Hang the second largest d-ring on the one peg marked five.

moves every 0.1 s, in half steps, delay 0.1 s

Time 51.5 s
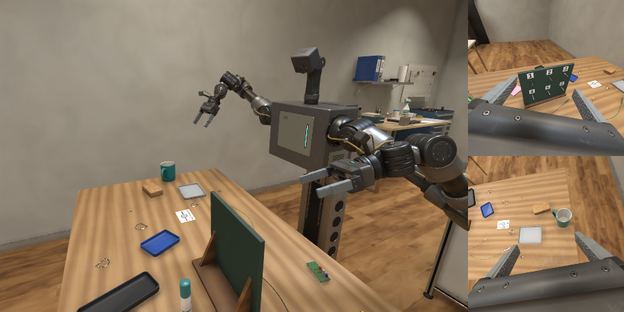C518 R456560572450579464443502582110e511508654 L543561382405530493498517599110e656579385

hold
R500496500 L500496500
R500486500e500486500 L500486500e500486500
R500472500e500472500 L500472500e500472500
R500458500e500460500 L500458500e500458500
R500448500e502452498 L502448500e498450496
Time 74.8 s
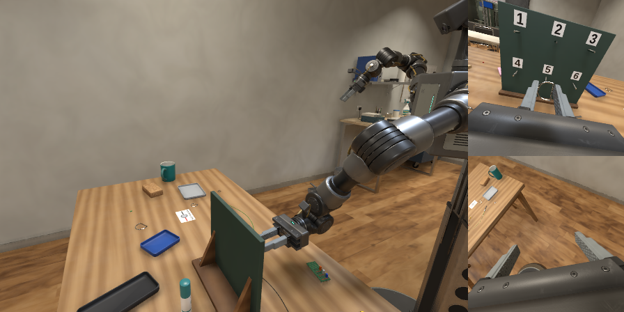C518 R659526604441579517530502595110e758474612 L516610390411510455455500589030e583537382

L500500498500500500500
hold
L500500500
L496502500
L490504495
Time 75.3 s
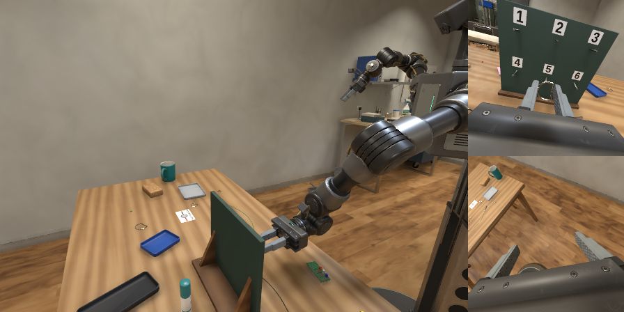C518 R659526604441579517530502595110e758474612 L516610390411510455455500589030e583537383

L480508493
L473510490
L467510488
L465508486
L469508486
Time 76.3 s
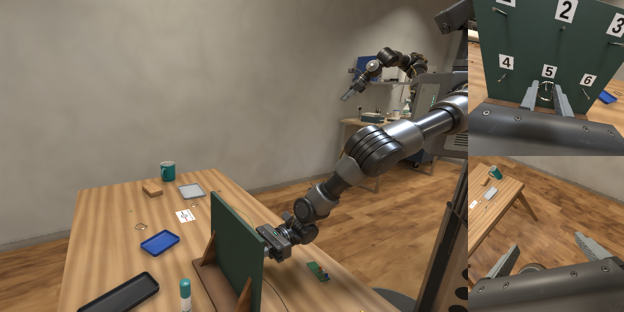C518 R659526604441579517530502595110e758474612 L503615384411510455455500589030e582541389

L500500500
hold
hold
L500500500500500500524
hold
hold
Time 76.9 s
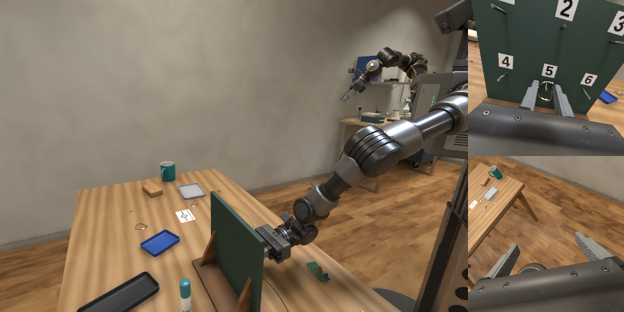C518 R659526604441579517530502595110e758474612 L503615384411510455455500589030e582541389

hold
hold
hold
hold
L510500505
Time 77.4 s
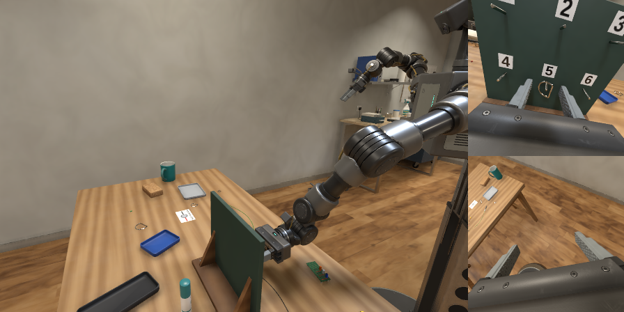C518 R659526604441579517530502595110e758474612 L503615384411510456455500589054e582541389

L523500512
L537496519502500498500
L549492523502500494500
L558486526507500484500
L564478530512500477500
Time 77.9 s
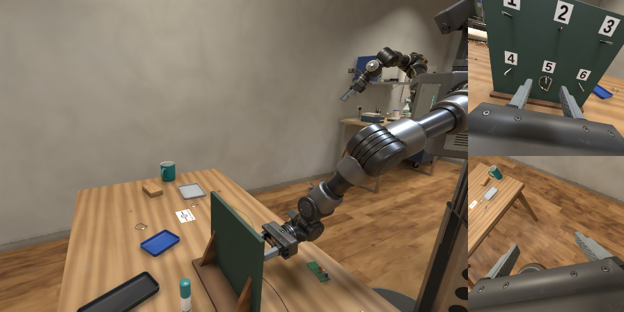C518 R659526604441579517530502595110e758474612 L512614389411514456455500590054e583537383

L560468530514500475500
L552464526514500475500
L541462521511500479500
L531466516507500482500
L519476509505500488500
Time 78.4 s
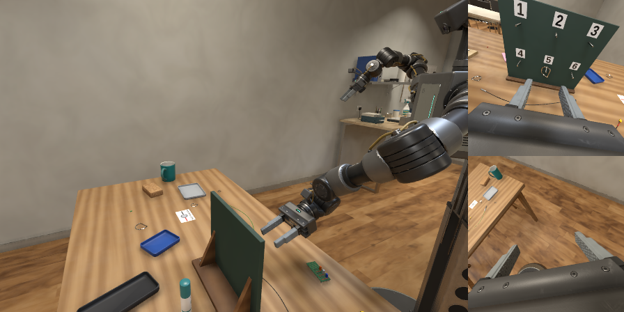C518 R659526604441579517530502595110e758474612 L526606396417537459455500589054e594539363

L508488501
hold
L498498502
hold
hold
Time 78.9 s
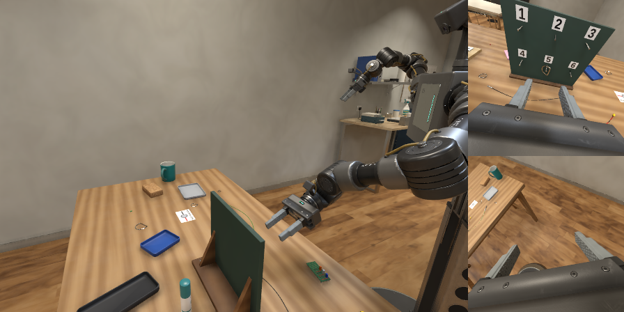C518 R659526604441579517530502595110e758474612 L527603396418541459455500589054e597541360

hold
hold
hold
hold
hold
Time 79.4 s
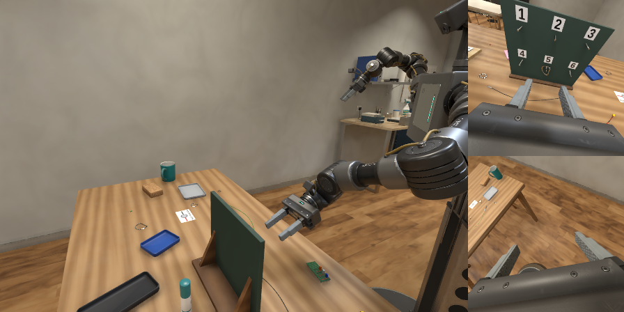C518 R659526604441579517530502595110e758474612 L527603396418541459455500589054e597541360

hold
hold
hold
hold
hold
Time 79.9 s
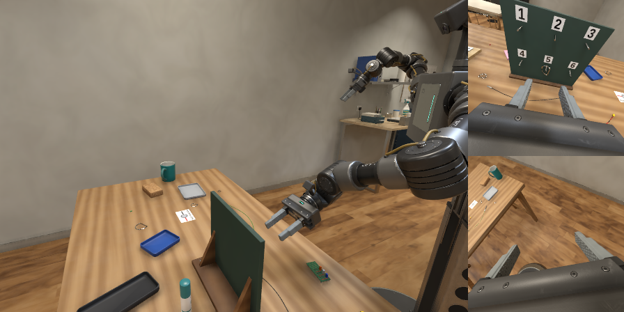C518 R659526604441579517530502595110e758474612 L527603396418541459455500589054e597541360

done
